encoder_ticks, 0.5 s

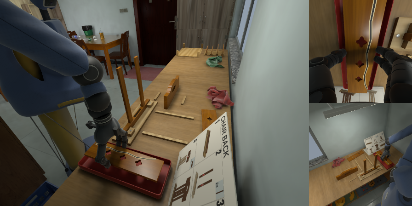R joints 27 136 -68 136 -41 9 57, 209 -695 78, 0 -1 -100, 70 72 0, 80, tips 0 -51 177, 15 51 178, -15 51 178. Torso joints 576. Base. Camera 229 -1143 587, 30 78 -55, 92 -40 -6
2352,3596,1279,3591,1577,2147,2701,80,0,-51,177,15,51,178,-15,51,178,576,0,0,2048

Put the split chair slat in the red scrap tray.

2358,3587,1262,3595,1588,2116,2699,65,0,-23,172,15,29,175,-15,29,175,576,0,0,2048
